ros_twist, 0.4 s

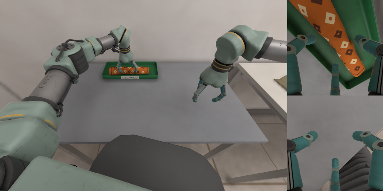R 498 -162 129, 0 0 -100, -97 -25 0, 80, tips 0 -48 147, 42 24 147, -41 24 147. L 706 277 59, 22 6 -97, 94 24 23, 89, tips 0 52 147, 45 -26 147, -45 -26 147. Camera 103 19 520, 64 16 -76, 24 -97 0

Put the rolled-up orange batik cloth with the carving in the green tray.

right_twist: {linear: {x: 0.000, y: -0.001, z: 0.000}, angular: {x: 0.00, y: 0.00, z: 0.00}}
right_gripper: {position: 0.080}
right_thumb: {thumb_x: 0.000, thumb_y: 0.000, thumb_z: 0.000}
right_index: {index_x: 0.000, index_y: 0.000, index_z: 0.000}
right_middle: {middle_x: 0.000, middle_y: 0.000, middle_z: 0.000}
left_twist: {linear: {x: -0.131, y: 0.071, z: 0.103}, angular: {x: -0.02, y: 0.10, z: 0.00}}
left_gripper: {position: 0.089}
left_thumb: {thumb_x: 0.000, thumb_y: 0.000, thumb_z: 0.000}
left_index: {index_x: 0.000, index_y: 0.000, index_z: 0.000}
left_middle: {middle_x: 0.000, middle_y: 0.000, middle_z: 0.000}
